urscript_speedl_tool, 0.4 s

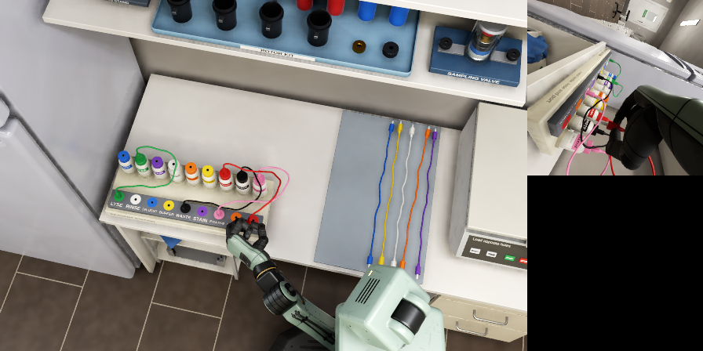R -70 1619 588, 16 24 96, -97 -12 20, 0, tips 22 41 127, 25 67 130, 8 54 76, -13 52 67. Base. Camera 2530, -2 91 41, 100 2 0

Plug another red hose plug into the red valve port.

speedl(in_tool([0.103, -0.015, 0.038, -0.02, 0.00, -0.01]), a=5)
rq_move(255)
set_thumb([0.000, 0.000, 0.000])
set_index([0.000, 0.000, 0.000])
set_middle([0.000, 0.000, 0.000])
set_ring([0.000, 0.000, 0.000])
set_base([0.000, 0.000, 0.000])
